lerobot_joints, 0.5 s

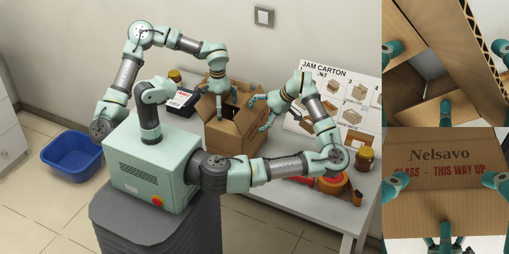R joints 83 54 -55 108 -99 109 55, 441 -187 221, -2 58 -81, -85 42 32, 97, tips 0 -58 147, 50 29 147, -46 27 146. L joints 129 8 -118 96 -75 82 136, 448 -2 196, 0 0 -100, 1 100 0, 120, tips 0 71 147, 58 -33 148, -58 -33 148. Torso joints 269. Base. Camera -830 -751 1380, 62 43 -65, 52 -85 -7
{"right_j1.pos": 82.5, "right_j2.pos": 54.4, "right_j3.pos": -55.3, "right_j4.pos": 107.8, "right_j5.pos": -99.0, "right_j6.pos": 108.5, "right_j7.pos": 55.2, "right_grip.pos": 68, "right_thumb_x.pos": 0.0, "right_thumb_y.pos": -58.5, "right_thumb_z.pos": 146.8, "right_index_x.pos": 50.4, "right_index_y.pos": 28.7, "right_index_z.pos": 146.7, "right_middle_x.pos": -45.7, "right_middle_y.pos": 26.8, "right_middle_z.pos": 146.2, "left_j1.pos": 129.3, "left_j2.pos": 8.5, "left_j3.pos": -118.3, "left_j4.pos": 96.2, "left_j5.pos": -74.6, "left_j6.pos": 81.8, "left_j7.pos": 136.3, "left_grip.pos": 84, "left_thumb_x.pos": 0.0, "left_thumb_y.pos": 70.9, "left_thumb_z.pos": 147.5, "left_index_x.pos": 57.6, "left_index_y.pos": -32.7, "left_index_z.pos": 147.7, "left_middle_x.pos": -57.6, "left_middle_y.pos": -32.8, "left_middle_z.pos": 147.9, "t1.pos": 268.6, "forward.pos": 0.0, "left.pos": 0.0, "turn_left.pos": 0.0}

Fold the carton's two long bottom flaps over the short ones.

{"right_j1.pos": 76.4, "right_j2.pos": 51.2, "right_j3.pos": -56.4, "right_j4.pos": 112.0, "right_j5.pos": -102.5, "right_j6.pos": 101.6, "right_j7.pos": 61.3, "right_grip.pos": 73, "right_thumb_x.pos": 0.0, "right_thumb_y.pos": -58.3, "right_thumb_z.pos": 146.8, "right_index_x.pos": 50.7, "right_index_y.pos": 28.9, "right_index_z.pos": 146.6, "right_middle_x.pos": -54.7, "right_middle_y.pos": 30.5, "right_middle_z.pos": 146.5, "left_j1.pos": 129.8, "left_j2.pos": 7.9, "left_j3.pos": -117.9, "left_j4.pos": 95.6, "left_j5.pos": -74.0, "left_j6.pos": 83.0, "left_j7.pos": 135.2, "left_grip.pos": 73, "left_thumb_x.pos": 0.0, "left_thumb_y.pos": 69.3, "left_thumb_z.pos": 148.4, "left_index_x.pos": 54.9, "left_index_y.pos": -31.7, "left_index_z.pos": 148.2, "left_middle_x.pos": -54.4, "left_middle_y.pos": -31.8, "left_middle_z.pos": 148.4, "t1.pos": 268.1, "forward.pos": 0.0, "left.pos": 0.2, "turn_left.pos": 0.0}
